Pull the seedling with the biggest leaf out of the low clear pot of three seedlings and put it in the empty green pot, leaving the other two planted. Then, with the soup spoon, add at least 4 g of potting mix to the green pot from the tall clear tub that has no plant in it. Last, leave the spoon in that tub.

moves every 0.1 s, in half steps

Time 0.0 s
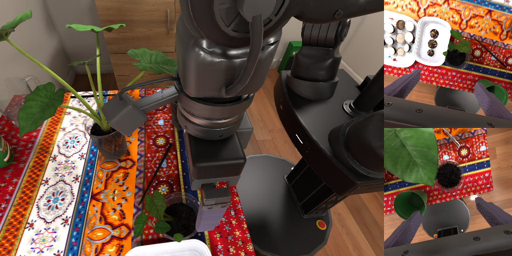C549 R512575390500600500487500599110e585494431 L504575290500600500487500599110e587499304

R502498500 L502498500500500500460
L502504502499500504460
L499514504498502510460
L496522507496502520460
L496532509494502527460
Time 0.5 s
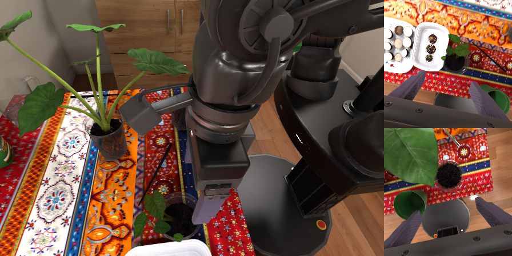C549 R512575390500600500487500599110e584494431 L503580291490599498488501599085e592497303

L496540511493504531460
L493542513493504533460
L493542515493504533460
L495544515493504533461
L495546515493504535500
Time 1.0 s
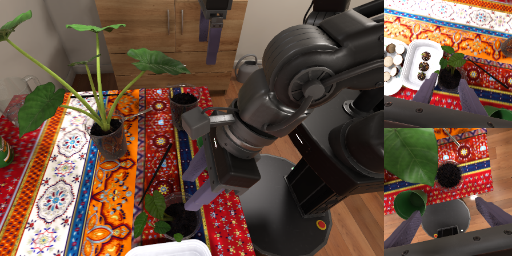C549 R512575390500600500487500599110e584494431 L501592294460591492490504599040e605495297

L493550515491504535500
L495542515494502527500
L497530514496502518500
L498522508497502514500
L499520504498500512500
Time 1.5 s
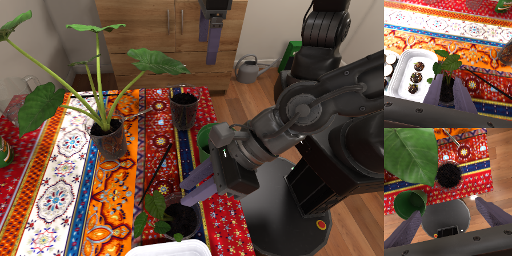C549 R512575390500600500487500599110e584494431 L500602298442581489491507599024e606495298

L499518504498500510500
L499518504496500509500
L499520506496500509500
L499524506498500512500
L495526505498500512500
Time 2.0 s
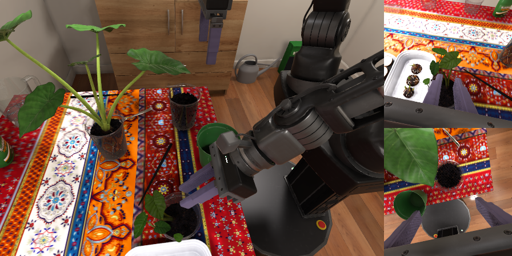C549 R512575390500600500487500599110e584494431 L499609299435575487491509599024e601495302

L491524506497500514500
L491524506497500514500
L491522506499502514500
L489516504497502514500
L489510502498500512500
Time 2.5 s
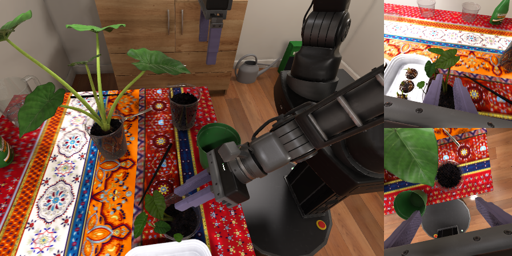C549 R512575390500600500487500599110e584494431 L496615300427566486490511599024e591498300

L493502503500500508500
hold
L502498500
hold
L500500500
L490506498
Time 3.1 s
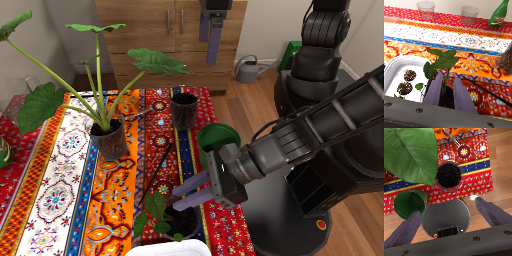C549 R512575390500600500487500599110e584494431 L495615300425565486490510599024e589499300

L478516497498502502500e471516492
L472522496e464522486
L471522494e464522486
L472520496e468522485
L476520497e473522484
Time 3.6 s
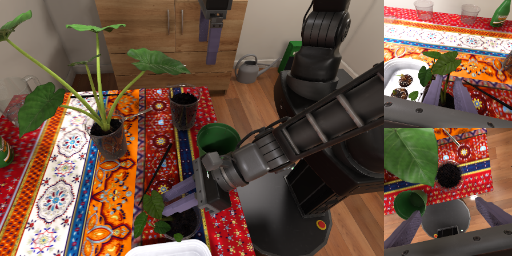C549 R512575390500600500487500599110e584494431 L487621299425564486491511599024e580504297

L478518495500500500500e474520486
L482516496e478518489
L490508498
hold
hold
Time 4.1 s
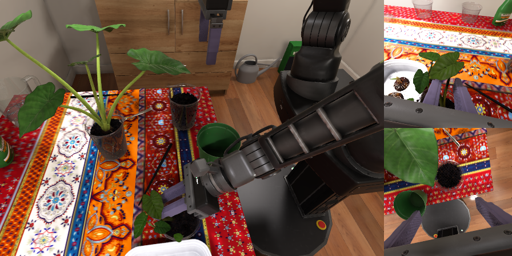C549 R512575390500600500487500599110e585494431 L483625298425564486491511599024e575508295

L502498500500500500476
hold
hold
hold
hold
